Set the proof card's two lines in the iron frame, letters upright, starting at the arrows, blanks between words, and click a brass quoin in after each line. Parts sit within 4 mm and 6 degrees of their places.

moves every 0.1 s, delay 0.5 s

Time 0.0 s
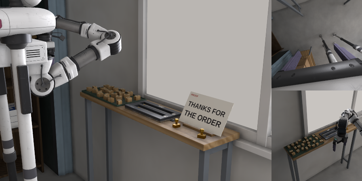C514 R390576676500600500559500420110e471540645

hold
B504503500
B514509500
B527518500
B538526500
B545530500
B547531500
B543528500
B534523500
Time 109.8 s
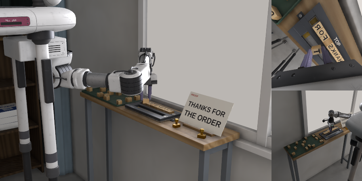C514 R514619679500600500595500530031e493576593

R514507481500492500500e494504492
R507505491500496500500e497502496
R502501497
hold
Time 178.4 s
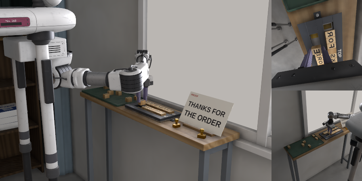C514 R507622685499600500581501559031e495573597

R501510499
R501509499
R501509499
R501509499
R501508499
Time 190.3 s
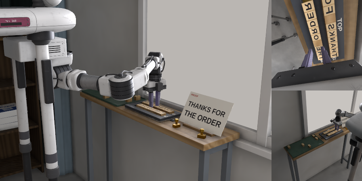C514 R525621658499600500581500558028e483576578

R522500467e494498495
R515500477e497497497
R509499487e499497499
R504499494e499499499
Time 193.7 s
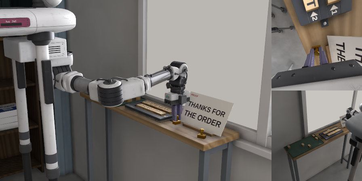C514 R545622626500600500583500556015e476577570

R495497510
R489495522
R483495535499499500500
R480496544
R478498548500499500500
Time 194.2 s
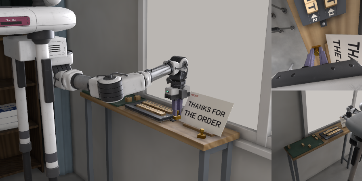C514 R545621626500600500583500556015e476575570

R477500549e514495517
R477500549e516492521
R477499549500499500500e517497523
R477499548e518498527
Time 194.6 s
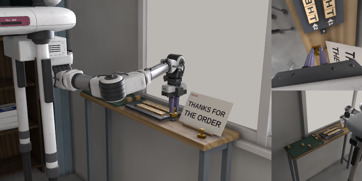C514 R540619637500600499582500557015e480575574

R477500548501499500500e517497528
R477501549
R477499549500499501500
R477500549
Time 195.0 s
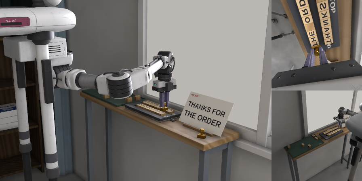C514 R531619658500600499582500557015e487573583

R477501548501499500500e515498539
R479504545e512497536
R481505541e510497536
R485506531500499500500
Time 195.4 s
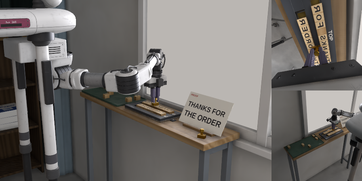C514 R521619679500600500581500559015e494573596

R490505521
R495504510
hold
hold
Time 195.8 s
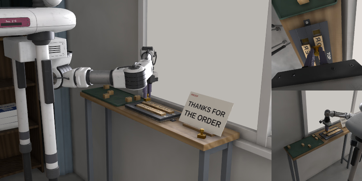C514 R512620699500600500580500559015e500572612

hold
hold
R501504499
R501508499
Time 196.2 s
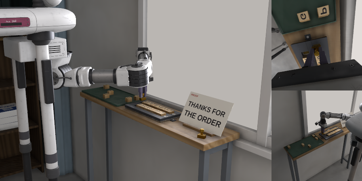C514 R508622706500600500580500560015e501573618

R501510499
R501509499
R500509499
R499509500
R499507501
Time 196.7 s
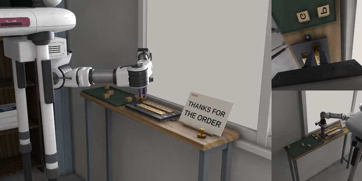C514 R508624706500600500580500560015e501574617

R500504501
hold
hold
R500505500
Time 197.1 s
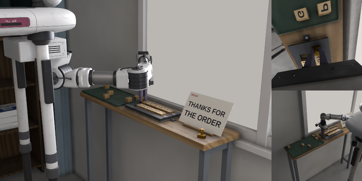C514 R508628706500600500580500560015e501576617

R500508500
R500511500
R500514500
R500515501
R500516501
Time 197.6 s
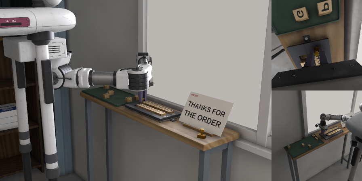C514 R508629706500600500580500560015e501577617

hold
hold
R500510500
R500506500e500498499
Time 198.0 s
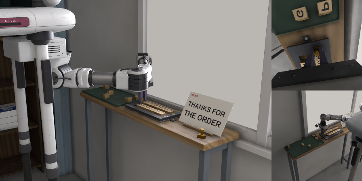C514 R508629706501600500580499560016e501577617

R500503501
R500500501
R500498501
hold
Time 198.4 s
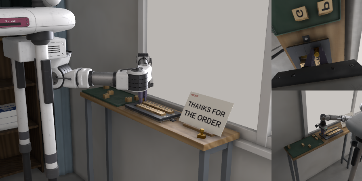C514 R508630706500600500580500560015e501578617

hold
R500498501500500500512
hold
hold
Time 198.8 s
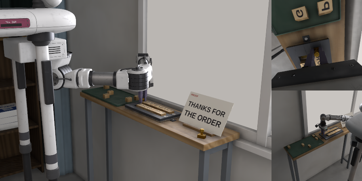C514 R508630706500600500580500560015e501576617

hold
R500499500
hold
R500492499
R500478500
R502476494500502500500
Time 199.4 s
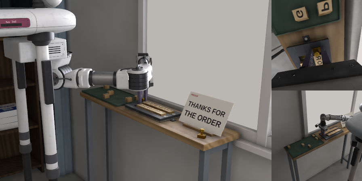C514 R508629706500600500580500560027e501576617

R508487485500505500500
R515497472500509500500e494499474
R522500461500512500500e491499466
R525500454500514500500e487498459
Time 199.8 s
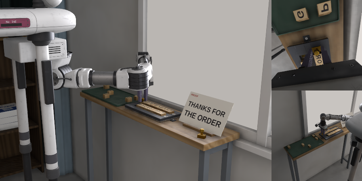C514 R508625706500600500580500560027e501574617

R526501451500515500500
R527501451500516500500
R527499452500516500500e484500467
R526500452500515500500e484500470
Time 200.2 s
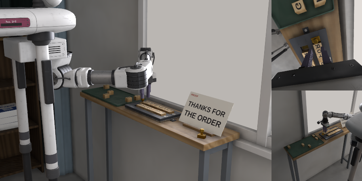C514 R514621695500600500586500550027e499573608

R527499451499515500500e484498473
R527500451499515500500e484500475
R527500452500515500500e485502478
R526499452500515500500e486499481
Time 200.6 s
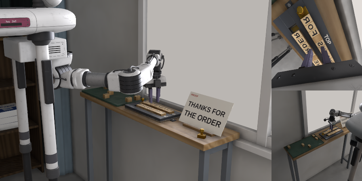C514 R525621674500600500596500529027e492574592

R526500452500515500500e487499483
R527500452500515499500e488499485
R527500452500515499500e491500489
R526501452499515500500e494500493
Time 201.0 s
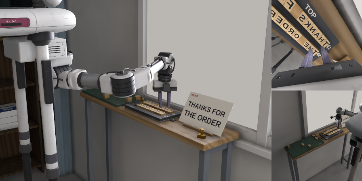C514 R536621654500600500600500507027e485574581

R527499452499516500500e494499494
R527499452500516500500e496497496
R526499452500515500500e499497499
R525500454500514499500e500498500
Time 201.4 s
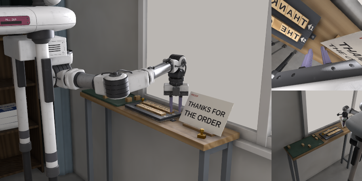C514 R547621633500600501599500485027e480574574

R524501457499514499500e502498503
R520500464499512500500e505497506
R514500474500508500500
R509499486500504499500
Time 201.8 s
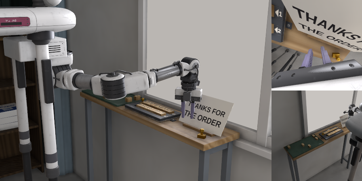C514 R558621612499600500593501463027e479573573

R504500494
R501500499
hold
hold
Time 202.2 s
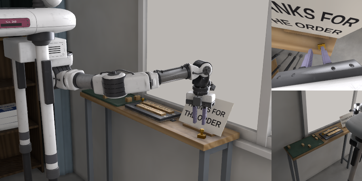C514 R567621595500600500585500447027e480572575

R499505497500501500500
R499511495
R500515496
R500516499
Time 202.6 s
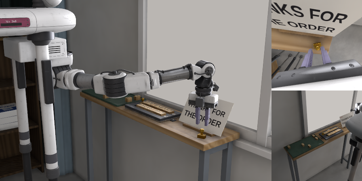C514 R568621595500600500584500446027e480572575

R500515500
R500514500
R500510500
R500506500
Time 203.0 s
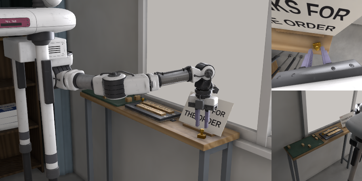C514 R567625593500600500584500446027e480574574

hold
hold
R500500500500500500472
hold
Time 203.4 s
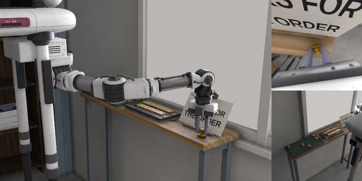C514 R567631593500600500584500446027e480578574

hold
hold
hold
hold
R500499500
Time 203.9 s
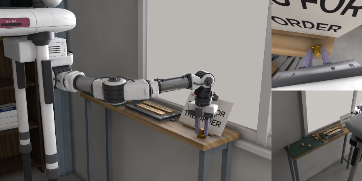C514 R567631593500600500584500446016e480578574

R500493500
R500485500
R500477501e500485501
R500474501e502482502
R500482500
hold
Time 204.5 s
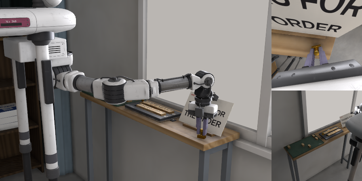C514 R567631593500600500584500446015e480578574

hold
R500500500
R499499501500501500500
R494496509500505500500
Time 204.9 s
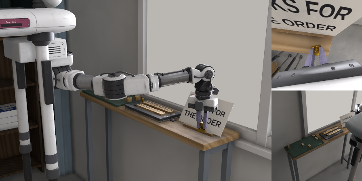C514 R567621594500600500584500446015e480572575

R487494518500510500500
R479494530500517501500
R473495539500522501500e493498493
R470498543500524500500e493498493
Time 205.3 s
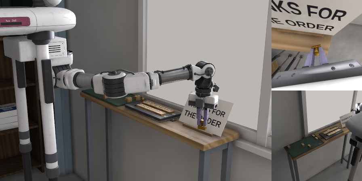C514 R567621594500600500584500446015e480572574

R470499544501524500500e495502495
R470499544501524501500e498502498
R470499544501524501500e501499501
R470500544500524501500e503500503
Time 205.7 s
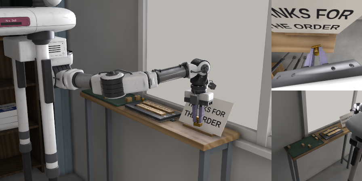C514 R561619603500600500572500431015e477572572

R470500544500524500500e506501506
R470500544500525500500e507500507
R470501544501525500500e509498510
R471500544501524501500e511495513
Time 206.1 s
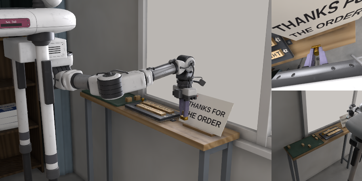C514 R548619622500600500544500410015e476572570

R470500544501524501500
R471499543500525500500
R470500543500525500500
R470500544500524500500e516493523
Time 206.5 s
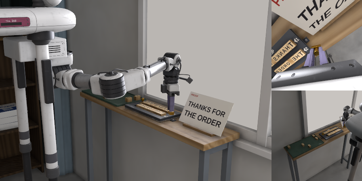C514 R534619643501600499505499400015e479572573

R470500544501524500500e516492525
R470500543501525500500e516494527
R471501543501525501500e517496532
R473503541500523501500e516496532
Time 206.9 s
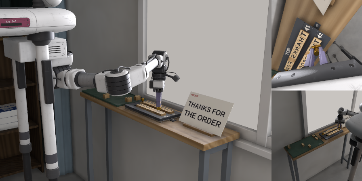C514 R524619659500600499474500404015e485570581

R475505537500520500500e514496532
R480506528500516500500e510498524
R487506518501511500500
R494503509501506500500
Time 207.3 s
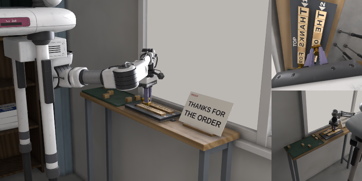C514 R511619678500600500441500419015e492567593

hold
hold
hold
hold
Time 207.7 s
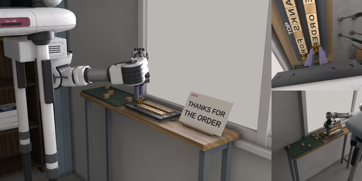C514 R501621692500600499422499437015e497567603

R501505499
R501510499
R501511499
R501510499
R500509500
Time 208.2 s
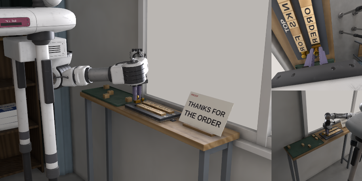C514 R501622694500600500420500440015e497567604

R499508501
R499507501
R500504500
R500502500
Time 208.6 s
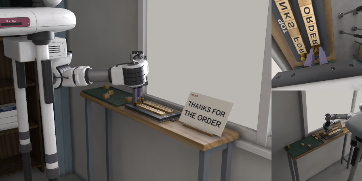C514 R501626693500600500420500440015e497569604

hold
hold
R500505500
R500509500
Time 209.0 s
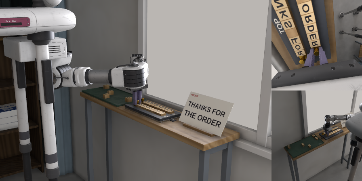C514 R501629694500600500420500440015e497571604

R500512500
R500514500
R500515500
R500515500
hold
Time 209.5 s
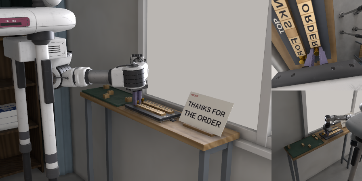C514 R501629694500600500420501440015e497571604

hold
R500511500
R500507500e499499498
R500503500
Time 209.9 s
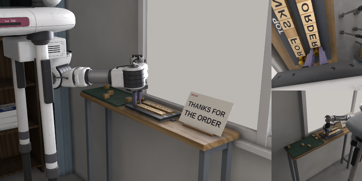C514 R501629694500600500420500440016e497572604

R500500500
R500499500
R500498500
hold
hold
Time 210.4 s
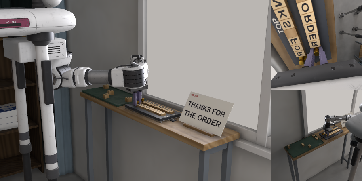C514 R501629694500600500420500440015e497571604

R500498500500500500512
hold
hold
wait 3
R500493500
